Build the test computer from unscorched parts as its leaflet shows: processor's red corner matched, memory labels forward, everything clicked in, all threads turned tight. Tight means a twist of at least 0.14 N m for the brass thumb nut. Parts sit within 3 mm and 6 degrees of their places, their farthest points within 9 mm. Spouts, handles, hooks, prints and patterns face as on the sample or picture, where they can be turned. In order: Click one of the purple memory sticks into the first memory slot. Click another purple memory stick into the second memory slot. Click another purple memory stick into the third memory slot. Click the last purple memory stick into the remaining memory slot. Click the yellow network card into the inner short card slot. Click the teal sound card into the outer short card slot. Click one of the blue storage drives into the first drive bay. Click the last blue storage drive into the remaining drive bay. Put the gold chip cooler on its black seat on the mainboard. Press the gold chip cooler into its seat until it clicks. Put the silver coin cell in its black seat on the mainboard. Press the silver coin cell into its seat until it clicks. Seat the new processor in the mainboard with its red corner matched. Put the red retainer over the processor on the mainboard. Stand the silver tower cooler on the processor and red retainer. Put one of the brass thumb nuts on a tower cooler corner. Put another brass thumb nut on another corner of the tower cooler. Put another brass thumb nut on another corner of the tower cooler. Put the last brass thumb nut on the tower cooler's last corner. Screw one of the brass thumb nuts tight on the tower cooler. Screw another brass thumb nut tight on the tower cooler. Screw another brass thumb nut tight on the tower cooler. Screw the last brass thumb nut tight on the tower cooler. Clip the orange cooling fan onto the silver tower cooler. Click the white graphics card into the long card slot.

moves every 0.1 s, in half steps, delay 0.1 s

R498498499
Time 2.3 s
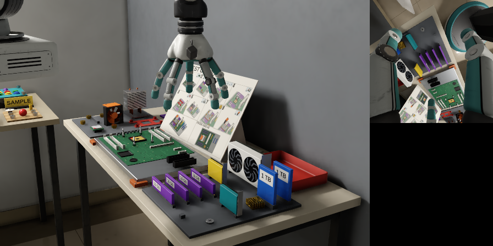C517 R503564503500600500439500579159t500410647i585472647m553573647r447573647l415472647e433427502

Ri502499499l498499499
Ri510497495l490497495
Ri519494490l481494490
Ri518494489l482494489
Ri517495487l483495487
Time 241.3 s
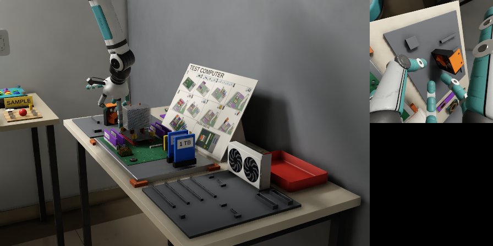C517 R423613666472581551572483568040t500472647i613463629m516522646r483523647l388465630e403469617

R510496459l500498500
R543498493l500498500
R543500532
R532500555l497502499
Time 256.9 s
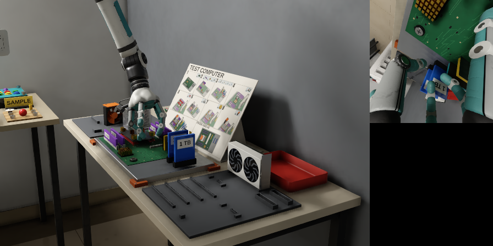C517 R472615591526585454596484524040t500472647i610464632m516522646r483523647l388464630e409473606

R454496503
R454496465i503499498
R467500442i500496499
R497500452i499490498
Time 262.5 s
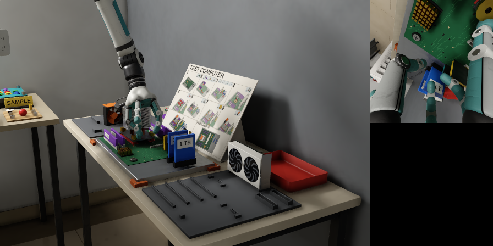C517 R467615591526585454596483523040t500472647i607473636m516522646r483523647l388464630e407471607

R501500458i506492493
R542498493i504497496
R543500532i503498497
R524500554i502498498
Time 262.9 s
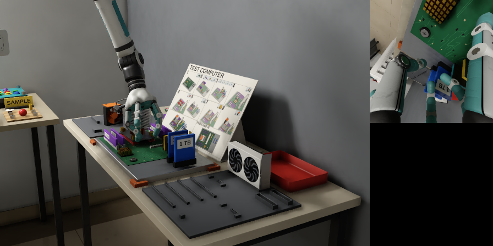C517 R471615587526585454596484524040t500472647i606466635m516522646r483523647l388464630e409472604

R487496538i504498497
R454496502
R454498465i504499496
R467500442i505495495
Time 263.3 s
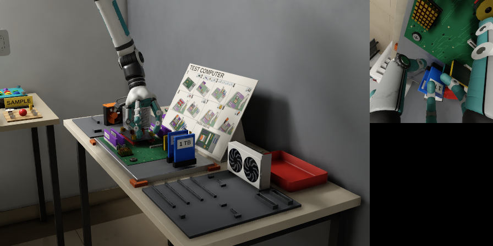C517 R467614590526584453596482522040t500472647i609475635m516522646r483523647l388464630e407469606

R500500455i503488495
R540498492i504495496
R543500532
R526500555i501500499
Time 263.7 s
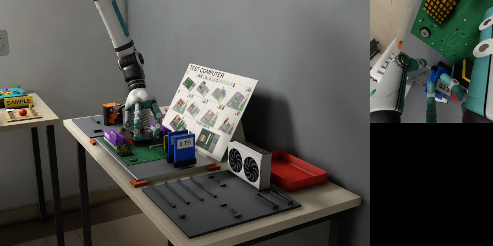C517 R471615587526585454596484523040t500472647i613463629m516522646r483523647l388464630e409472604

R487496538
R454496503
R454496465
R467500442i501496498
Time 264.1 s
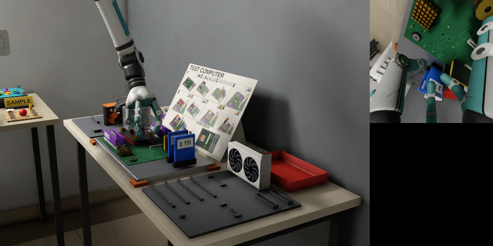C517 R467614590526584453596482522040t500472647i613475632m516522646r483523647l388464630e407469606

R498500454i497489500
R536498490i502492496
R542500529i503496496
R524500554i504499496
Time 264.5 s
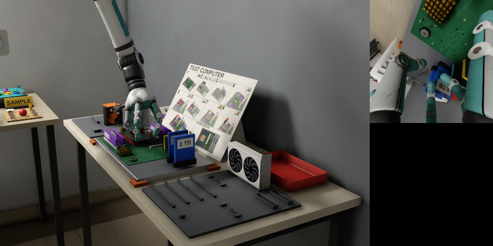C517 R471615587526585454596484523040t500472647i608464633m516522646r483523647l388464630e409471604

R487498538
R456498502
R454496465
R466498444i504495496
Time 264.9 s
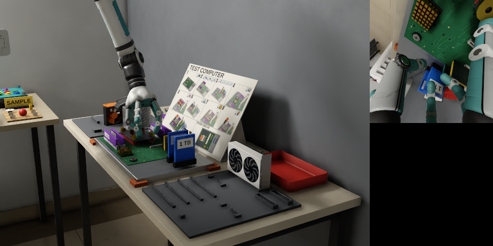C517 R467615591526585454596483523040t500472647i609473634m516522646r483523647l388464630e407471607

R494500459
R528498494i503495496
R528500506i503497496
Ri503498496
